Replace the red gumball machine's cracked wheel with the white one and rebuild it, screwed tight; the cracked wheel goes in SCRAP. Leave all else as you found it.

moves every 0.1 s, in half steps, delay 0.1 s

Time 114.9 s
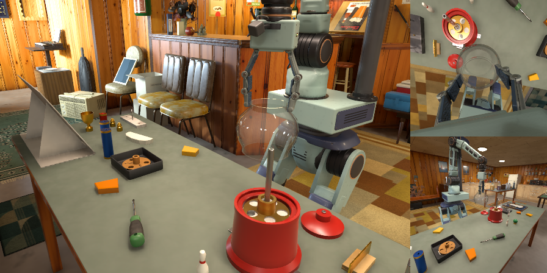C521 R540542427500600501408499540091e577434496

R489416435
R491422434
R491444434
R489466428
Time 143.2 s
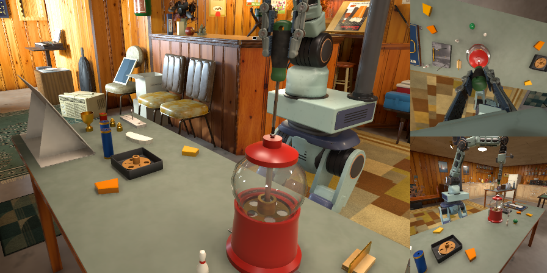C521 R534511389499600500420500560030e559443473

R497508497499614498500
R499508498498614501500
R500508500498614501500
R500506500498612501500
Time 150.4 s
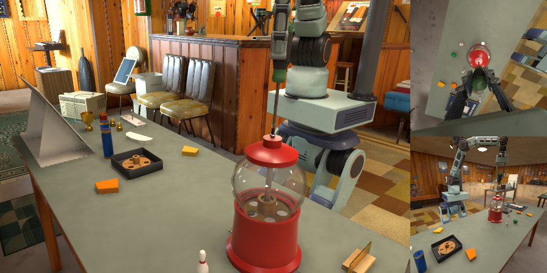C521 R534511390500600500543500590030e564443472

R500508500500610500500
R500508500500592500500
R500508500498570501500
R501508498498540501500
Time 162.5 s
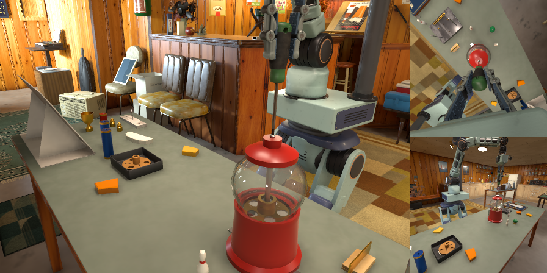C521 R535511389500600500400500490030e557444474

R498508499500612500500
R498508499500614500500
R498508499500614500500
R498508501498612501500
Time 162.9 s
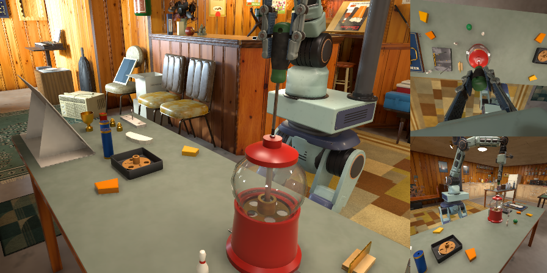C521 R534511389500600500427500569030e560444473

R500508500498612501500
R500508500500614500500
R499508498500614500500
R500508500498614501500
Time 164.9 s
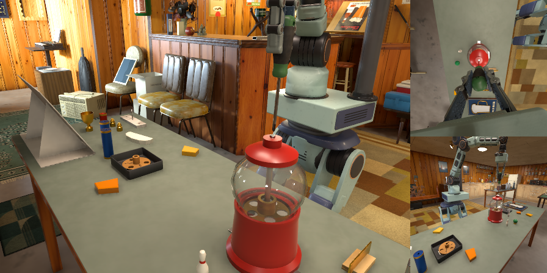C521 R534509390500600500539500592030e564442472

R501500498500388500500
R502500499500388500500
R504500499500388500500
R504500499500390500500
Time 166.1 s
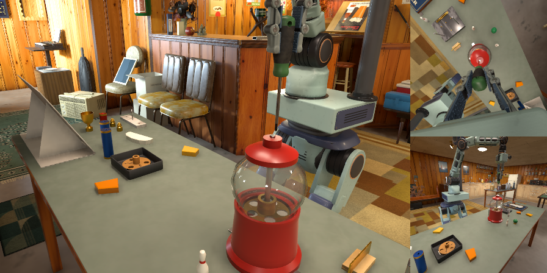C521 R537509390500600500416500446030e556444476

R503500503502388499500
R503500503500388500500
R501500504500388500500
R501500504500390500500
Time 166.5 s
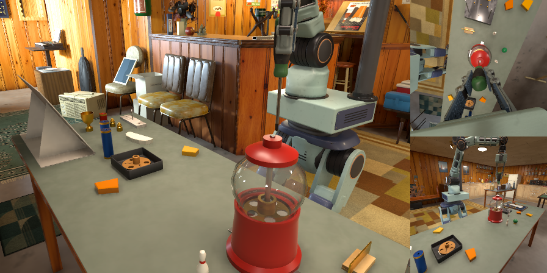C521 R537509390500600500485500401030e553444477

R501500502500410500500e477508506
R500500500499434498500
R498500501499464498500
R500500500500488500500
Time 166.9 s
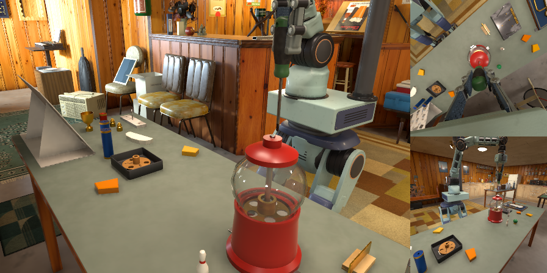C521 R537509391500600500535499406030e549446478

hold
hold
R491502498
R484504496
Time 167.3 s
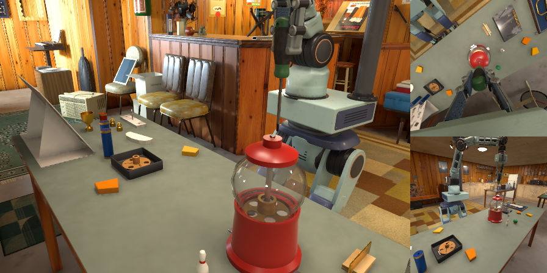C521 R537509391500600500536500407030e549446478

R488508495
R495510497
R500512500
R501512502500504500500
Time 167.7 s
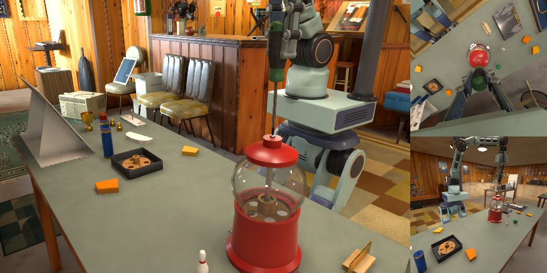C521 R535511390500600500536500407030e547447477

R500508500500526500500
R499510498500552500500
R499510496500582500500
R499510496500602500500
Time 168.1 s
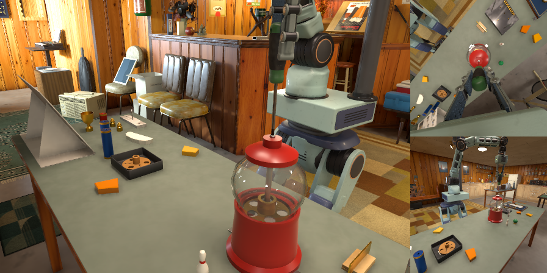C521 R535511390500600500500500400030e550446477

R499510496500610500500
R499510496500612500500
R499510496500612500500
R499510496500614500500
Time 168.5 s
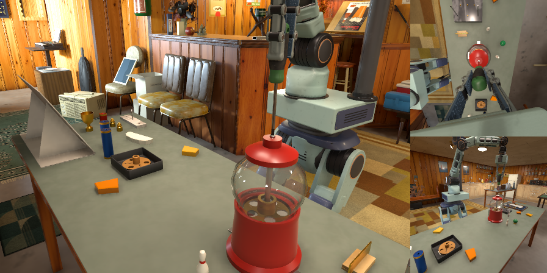C521 R535512389500600500426500433030e554444475

R499508496500612500500
R499508498500612500500
R499508498498614501500
R499508498498612501500
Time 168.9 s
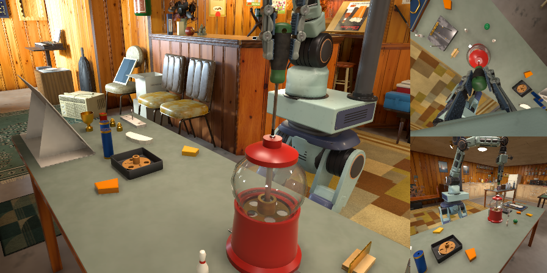C521 R535512389500600500401500512030e558444474

R498508499499612498500
R498508499499612498500
R499508498498614501500
R499508498498614501500
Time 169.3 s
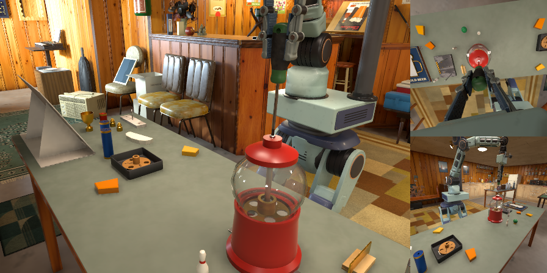C521 R534512389500600500443500582030e561443473

R499508498498612501500
R498508499498612499500
R499508498498612501500
R499508498498612501500
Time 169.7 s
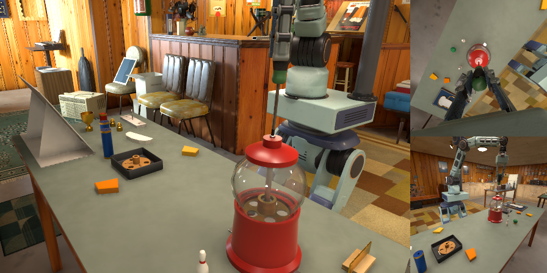C521 R534512390500600500523500597030e564443472

R499508498498614501500
R500508500498610501500
R500508500498592501500
R499508498498570501500
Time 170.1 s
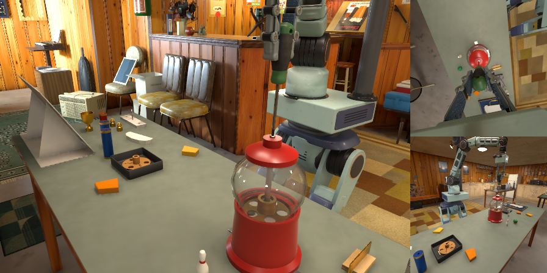C521 R534512390500600500585500552030e567442471

R499508498498540501500
hold
hold
hold
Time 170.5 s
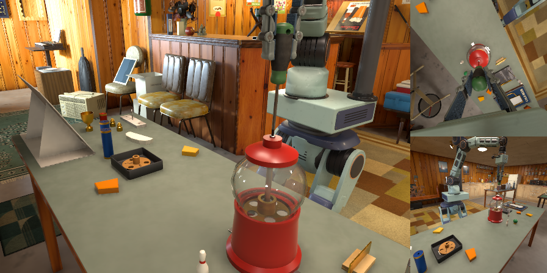C521 R534512390500600500593500537030e567442471

R499498496500498500500
R498488499500492500500
R498484499498472501500
R501486502498450501500
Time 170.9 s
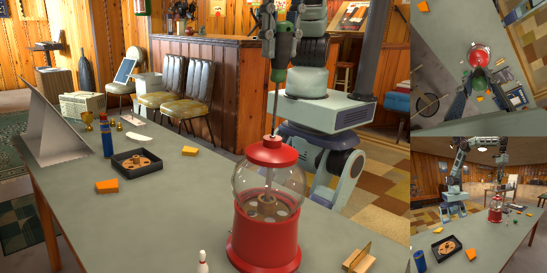C521 R534510390500600500589500546030e567442471

R502492499500424500500e485500504
R501498498500402500500
R499500498500390500500
R501500498500388500500
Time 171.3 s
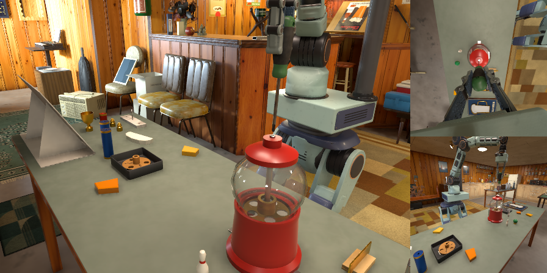C521 R534509390500600500539500592030e564442473

R503500497502388499500
R502500499502390499500
R504500499500388500500
R504500499500390500500
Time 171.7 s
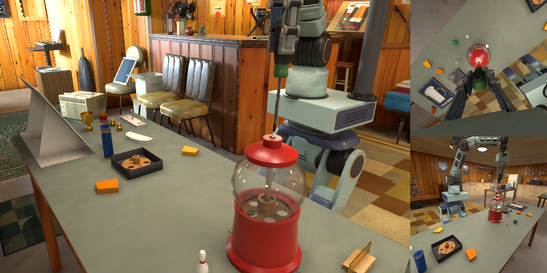C521 R535509389500600500457500590030e562443473

R504500499500388500500
R504500501500390500500
R505500503500388500500
R504500501500390500500
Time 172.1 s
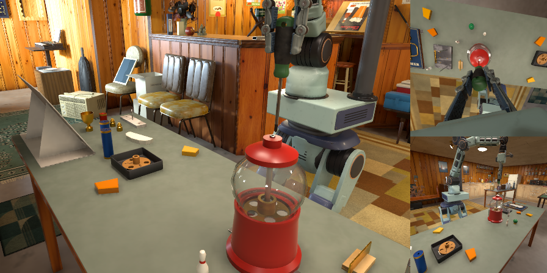C521 R536509389500600500404500527030e560443474

R504500501502390499500
R502500501502390499500
R503500503500390500500e480504509
R503500503500388500500
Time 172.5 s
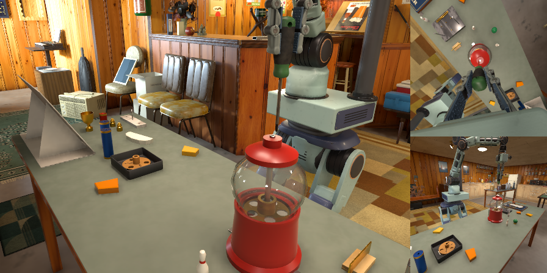C521 R537509390500600500416500446030e556444475

R503500503500388500500
R503500503500388500500
R501500504500388500500
R501500504502390499500
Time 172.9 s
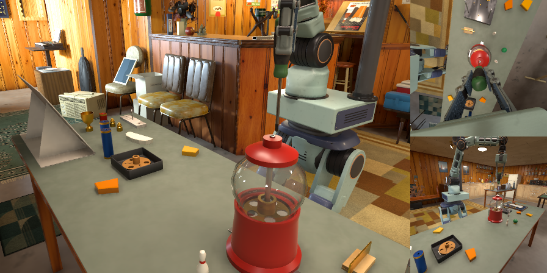C521 R537509390500600500485500401030e553444477

R501500502502410499500
R500500500500432500500
R501500502500462500500
hold
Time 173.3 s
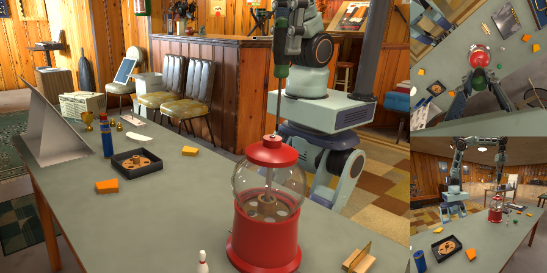C521 R537509391500600500536500407030e550445478

hold
hold
R491502496
R484504494
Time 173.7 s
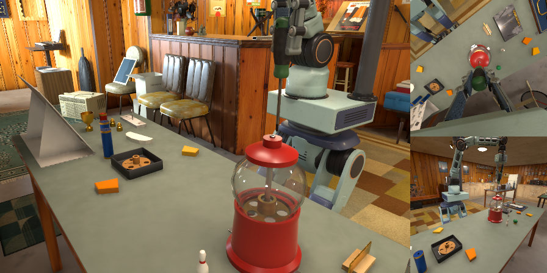C521 R537509391500600500536500407030e550446477

R488508495
R496510499
R500512500
R498514501498504501500
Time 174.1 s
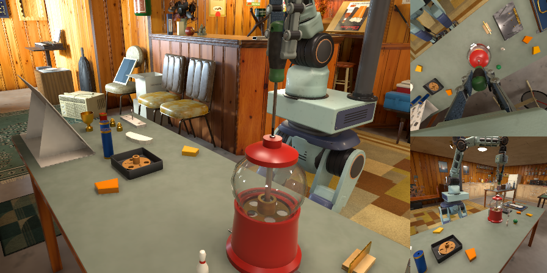C521 R535511390500600500536500407030e549446477

R498510501500524500500
R499510498500548500500
R499510498500574500500
R499510498500594500500
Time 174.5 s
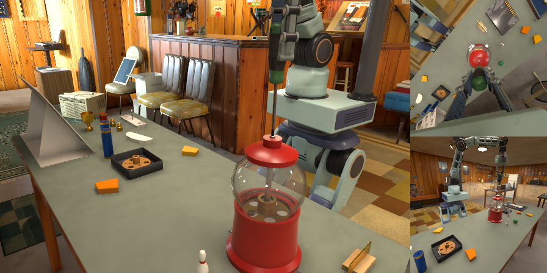C521 R535512390500600500504500400030e551445477

R501510496500604500500
R501510496500606500500
R501510496500604500500
R499510496500606500500
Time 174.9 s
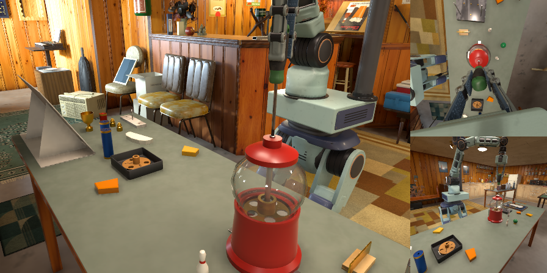C521 R535512390500600500432500426030e555444475

R499510496500606500500
R499510496500604500500
R499510498499606498500
R499510498498606499500
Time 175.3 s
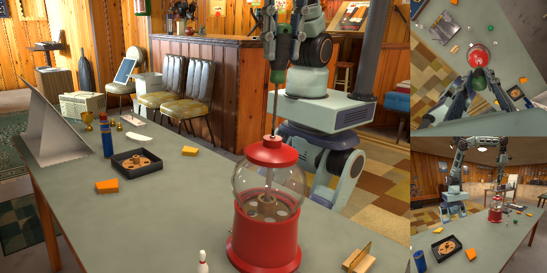C521 R535512389500600500400500496030e558444474

R499510498498606501500
R499508496500602500500
R499508496499584498500
R499508498498564499500
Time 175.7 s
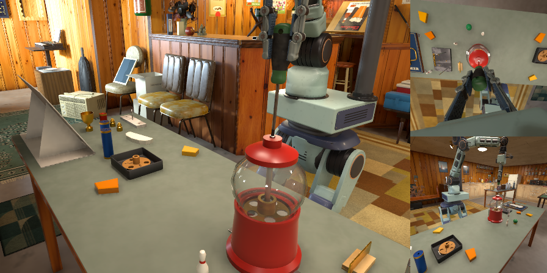C521 R534512389500600501423499563030e561443472

R499508498498536501500
hold
hold
R499508498498502499500
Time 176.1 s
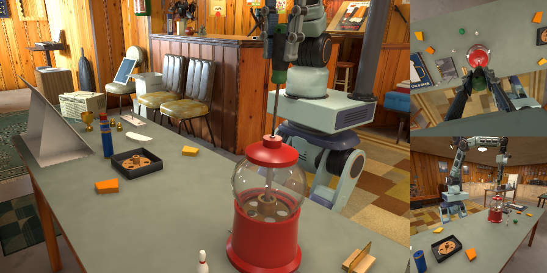C521 R534512389500600501433499574030e561443472

hold
hold
R501508496500522500500
R501508496500546500500
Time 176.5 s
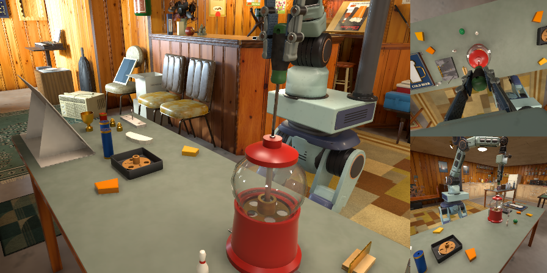C521 R534512389500600501438499578030e561443472

R499508498498568501500
R498508499498582499500
R498508499498590499500
R499508498498590501500
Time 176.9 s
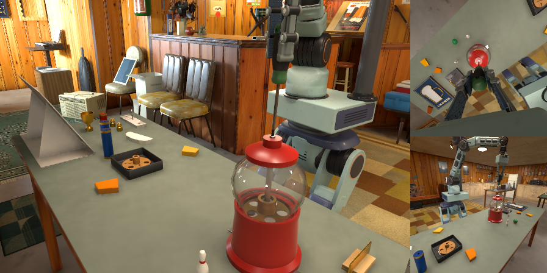C521 R534512389500600501488499599030e563443472

R501508498498578501500
R499508498498560501500e501498504
R499508498498536501500
hold
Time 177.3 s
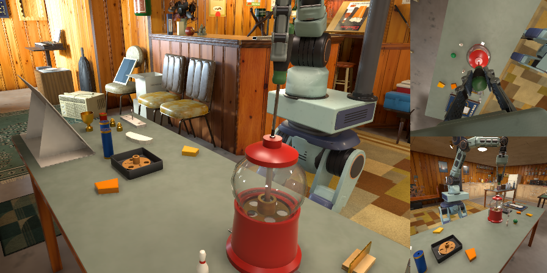C521 R534512389500600501528499596030e564443472

R499508496498510499500
hold
hold
R499490498498504501500
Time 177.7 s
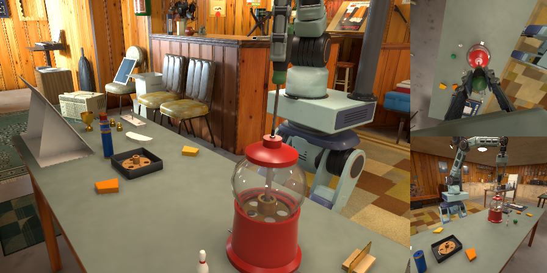C521 R534512389500600501529499596030e564443471

R499472498498500501500
R496454501496496499500
R489440505496490499500
R473474513498476494500
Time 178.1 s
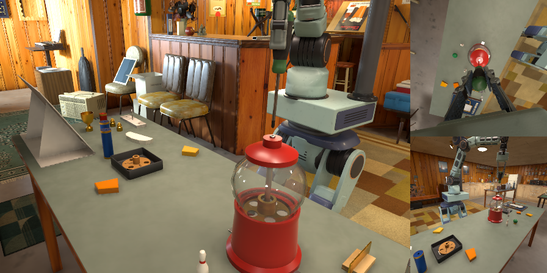C521 R533504390501600499525501597030e563443472

R451498517499460490500
R434506526500448485500
R428510532502440483500
R423526531504438484500
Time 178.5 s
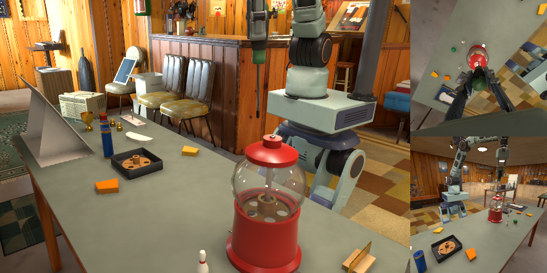C521 R520504395511599501488500599030e554447471

R427540530505440486500
R433556528505444488500
R438568525505448488500
R440576524508450490500
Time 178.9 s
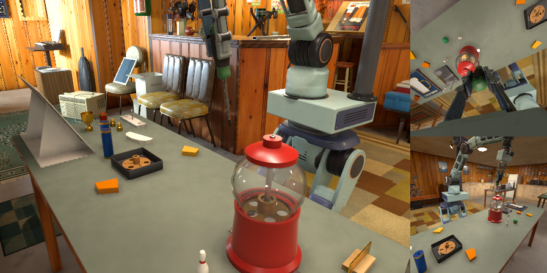C521 R505516401519598511448500585030e541456465

R440576524508450492500
R440576524510450491500
R438576525510450491500
R440576524511450493500
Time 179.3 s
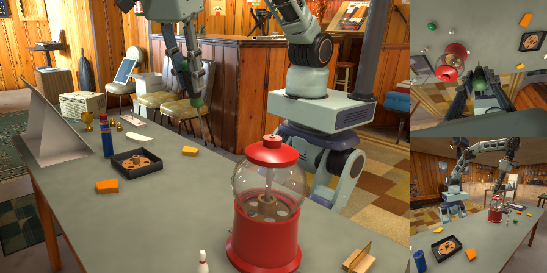C521 R491533406519595525420500560030e531469459

R441574526511450495500
R438574525512450497500
R438576525512450497500
R440574524512452497500
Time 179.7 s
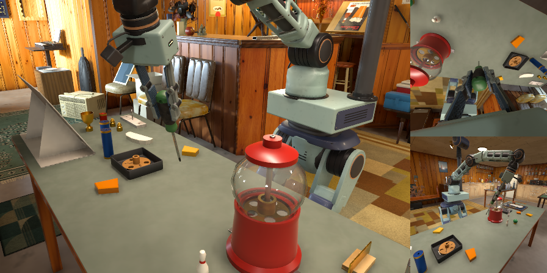C521 R477550412511591539403500525030e525482453

R440574522512452499500
R438574523513450501500
R438574523513450503500
R445570521511456503500
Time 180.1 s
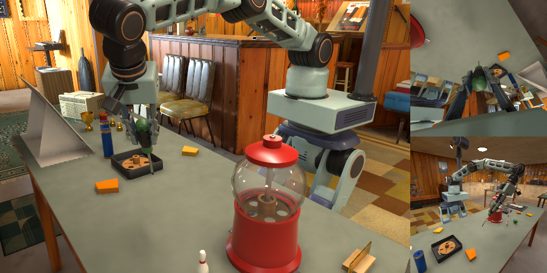C521 R464567417495587549401500489030e522491450

R455570516509464502500
R473570509504478501500
R490566503501492502500e488524501
R498554501
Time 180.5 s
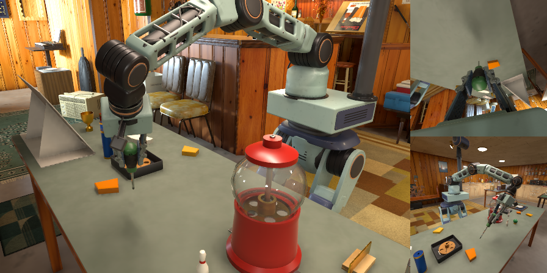C521 R457582420485585551404500471030e520497450

R500536500
R500516500
hold
hold
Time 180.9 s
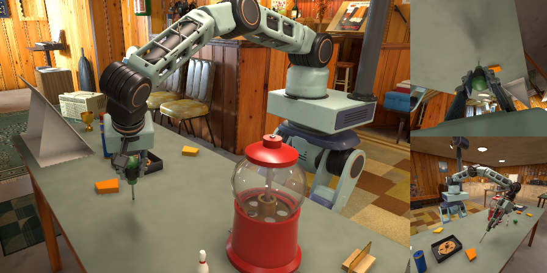C521 R457587420485585551404500471030e519499450

hold
R503508489493500498500
R506518478484500496500
R510532468475498492500
R513542462468500490500
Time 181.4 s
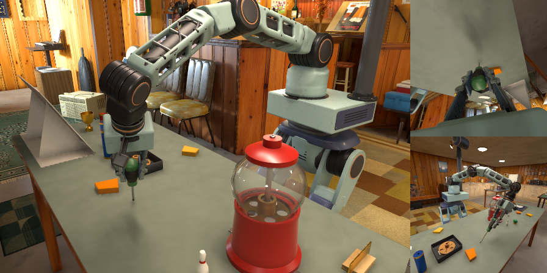C521 R458589416486588545404499471031e519498451

R511548462466500488500
R511552464466500488500
R510556466466500490500
R509558471466500490500
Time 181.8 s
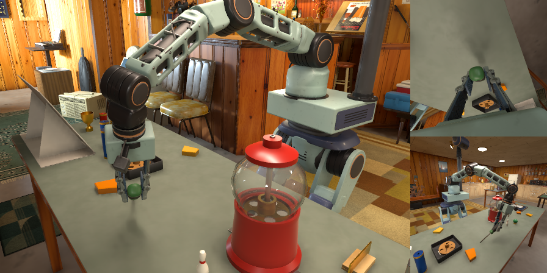C521 R461599408493597524404500471031e514497457

R506558478471500491500
R506554482475500492500
R503546487480500493500
R502534491486500495500
